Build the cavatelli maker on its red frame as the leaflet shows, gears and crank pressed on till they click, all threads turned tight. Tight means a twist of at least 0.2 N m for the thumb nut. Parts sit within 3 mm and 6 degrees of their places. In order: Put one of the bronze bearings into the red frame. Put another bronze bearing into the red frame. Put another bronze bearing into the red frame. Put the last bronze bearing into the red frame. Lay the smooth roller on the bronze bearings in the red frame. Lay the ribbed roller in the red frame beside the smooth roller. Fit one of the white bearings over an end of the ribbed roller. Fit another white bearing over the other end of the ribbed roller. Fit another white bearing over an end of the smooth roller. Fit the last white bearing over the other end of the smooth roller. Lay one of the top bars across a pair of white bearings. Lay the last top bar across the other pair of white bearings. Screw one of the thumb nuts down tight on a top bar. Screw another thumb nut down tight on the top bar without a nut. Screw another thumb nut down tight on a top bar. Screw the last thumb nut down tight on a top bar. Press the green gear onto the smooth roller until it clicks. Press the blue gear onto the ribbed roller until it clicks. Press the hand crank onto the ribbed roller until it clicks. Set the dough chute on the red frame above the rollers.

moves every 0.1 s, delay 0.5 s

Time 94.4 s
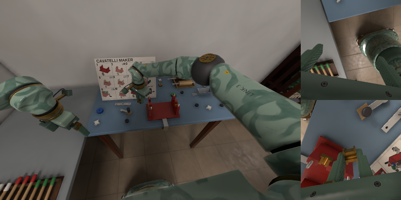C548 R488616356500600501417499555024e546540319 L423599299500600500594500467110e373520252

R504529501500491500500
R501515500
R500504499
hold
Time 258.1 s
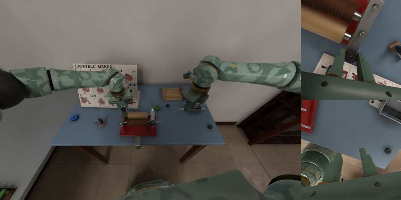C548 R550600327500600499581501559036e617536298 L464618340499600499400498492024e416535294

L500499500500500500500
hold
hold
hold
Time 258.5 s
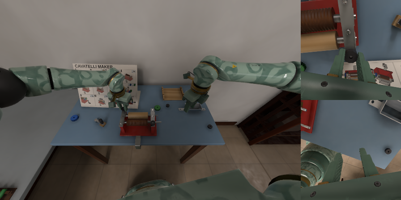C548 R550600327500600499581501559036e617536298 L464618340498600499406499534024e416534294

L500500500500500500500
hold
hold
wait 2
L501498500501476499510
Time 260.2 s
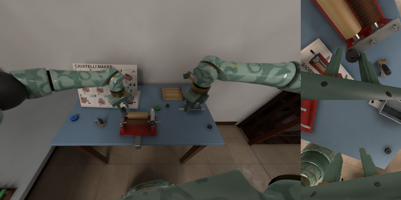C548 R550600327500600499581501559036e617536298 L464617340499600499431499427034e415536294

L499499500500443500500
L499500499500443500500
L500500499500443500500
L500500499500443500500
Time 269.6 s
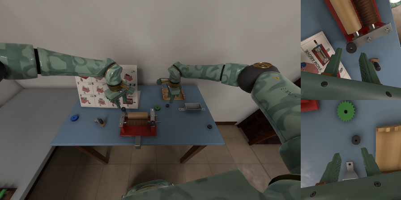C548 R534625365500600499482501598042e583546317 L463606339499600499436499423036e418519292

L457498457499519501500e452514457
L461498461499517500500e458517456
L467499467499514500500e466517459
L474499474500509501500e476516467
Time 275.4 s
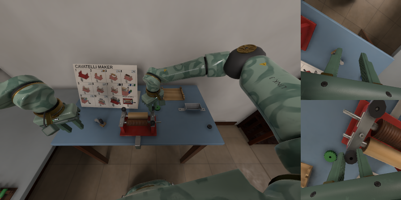C548 R506618340502600499423501437024e570534320 L423599301500600500405500469036e373521253

R501501500500558500500
R502500500500558499500e504512500
R502500500500558499500
R502500500500558499500
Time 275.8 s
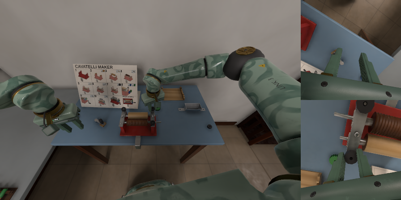C548 R506618340502600499406501465024e570536321 L423600301500600500405500469036e373521253

R503500500500557499500
R503500500500558499500
R504500499500558499500
R504500499500558499500
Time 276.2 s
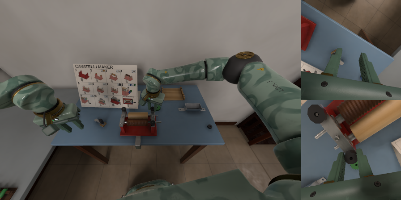C548 R506618339501600500411501546024e571540320 L423599301500600500405500469036e373521253

R504500498500559499500
R504500498500558499500
R504500498499558499500e503514497
R504500497500558500500e502516497
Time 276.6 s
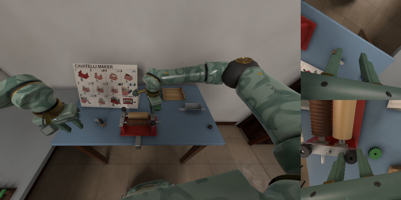C548 R505618339501600500474500597024e573543320 L423599301500600500405500469036e373521253

R504500497500558500500e504516496
R504500497499558500500
R504500496499557500500
R503500496499558500500
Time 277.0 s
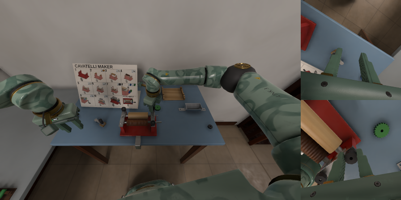C548 R505618340501600500554499584024e573548319 L423599301500600500405500469036e373521253

R503500496499558500500
R502500496499558500500
R502500497499558500500e500510497
R502500497500557500500
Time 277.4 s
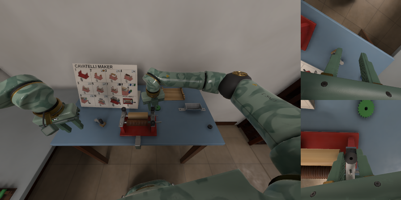C548 R506618340501600500599499515024e574554317 L423599301500600500405500469036e373521253

R502500497500558500500e501504499
R501500498500558500500e501499500
R501500498500558500500
R501500499501558500500
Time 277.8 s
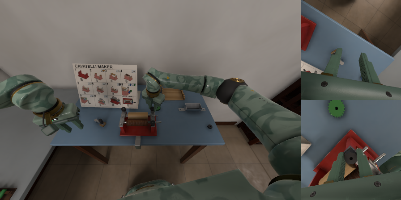C548 R506618340502600500577499437024e574560316 L423599301500600500405500469036e373521253

R501500499501557500500
R502500500501554500500
R502500500501534500500e498513495
hold
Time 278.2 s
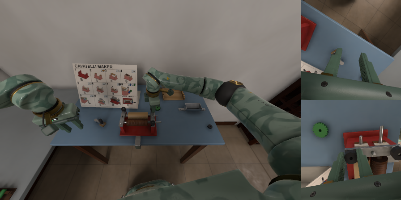C548 R506618340502600500505499400024e574561316 L423599301500600500405500469036e373521253

hold
hold
R501500500500500500500
hold
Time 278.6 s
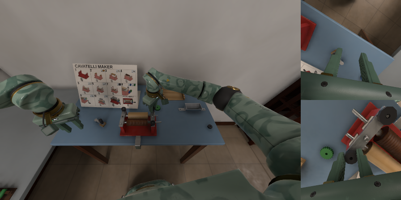C548 R506618339502600499430500429024e573567314 L423599301500600500405500469036e373521253

hold
hold
R502500500501476500510
R502500501500453500500
R502500500500442500500
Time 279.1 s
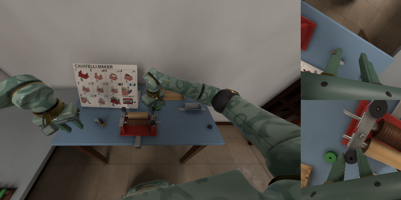C548 R506618339501600499422500437024e573569313 L423599301500600500405500469036e373521253

R500499500500442500500
R500499500500443500500
R500499500499444500500
R500499499499443500500
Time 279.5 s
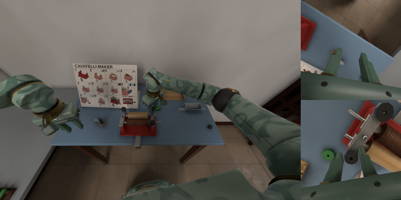C548 R506618339502600499438501422034e573568313 L423599301500600500405500469036e373521253

R500499499500443500500
R500499499500443500500
R500499499499443500500
R500499500499443500500
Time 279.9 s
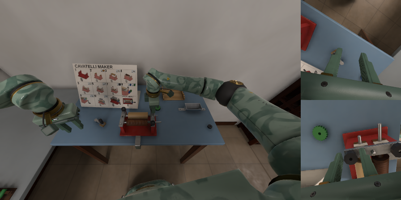C548 R506618339502600500517499401034e574561316 L423599301500600500405500469036e373521253

R500499500500444501500
R500500499500443501500
R500500499500443500500
R500499500500444500500
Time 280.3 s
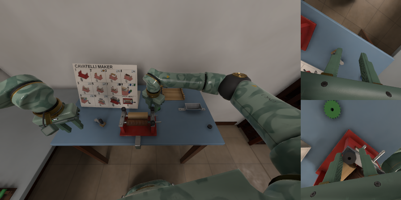C548 R506618339502600500585498447034e574555318 L423599301500600500405500469036e373521253

R500499500500444500500
R500499500500443500500
R500499499500443500500
R500499499499443500500
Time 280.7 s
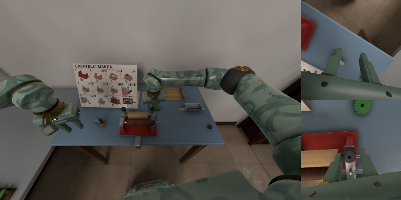C548 R506618339502600500598499518034e574549319 L423599301500600500405500469036e373521253

R500499499499443500500
R500500500500443500500
R500500500500444500500
R500499500500443500500
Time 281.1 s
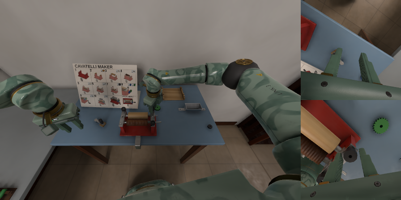C548 R506618339502600500544499590034e573544320 L423599301500600500405500469036e373521253

R500499499499443500500
R500499499499443500500
R500499500500443500500
R500499500500443501500
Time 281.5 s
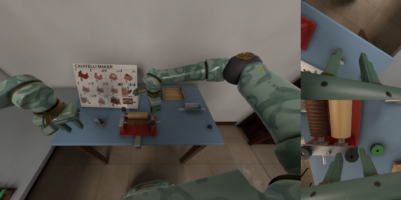C548 R506618339502600500463501593034e572539320 L423599301500600500405500469036e373521253

R500500499500443500500
R500500499500443500500
R499499499500447500500
R500499500500466500500
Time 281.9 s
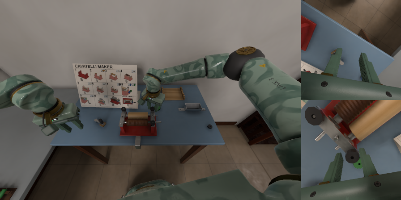C548 R506618339502600499406502535034e570536320 L423599301500600500405500469036e373521253

R500500500500487500500
R501499500500498500500
hold
R500499500500500500466
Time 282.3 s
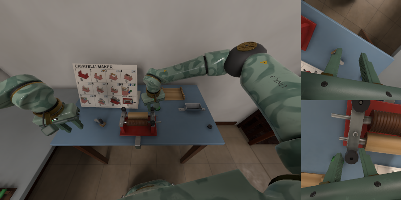C548 R506618339502600500411501454034e569533320 L423599301500600500405500469036e373521253

hold
hold
hold
R500500499500504500500
R500500499500524500500
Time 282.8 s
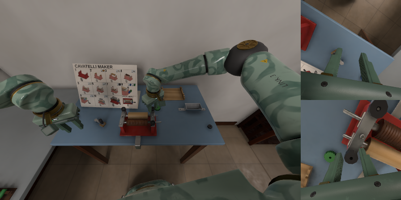C548 R506618339502600500422501437034e569531320 L423599301500600500405500469036e373521253

R500500500500544500500
R501500500500554500500
R501500500500557500500
R501500500500558500500e504511500
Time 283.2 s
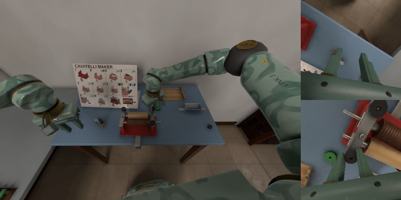C548 R506618339502600500423501437024e568531320 L423599301500600500405500469036e373521253

R502500500500557500500
R502500500500557500500
R502500500500558499500
R503500500500558499500
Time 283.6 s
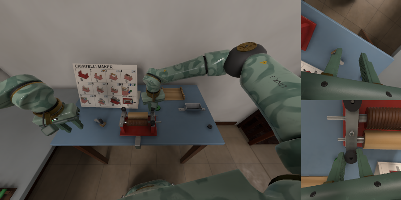C548 R506618339502600500401501484024e569533320 L423599301500600500405500469036e373521253

R503500499500557500500
R504500499500557499500
R504500499500558499500
R504500498500557500500
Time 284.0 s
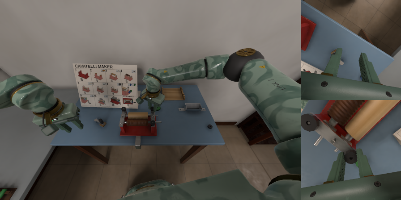C548 R506618339501600500423501563024e571537320 L423599301500600500405500469036e373521253

R504500498500558499500
R504500498499557499500
R504500497499557499500
R504500497499558499500
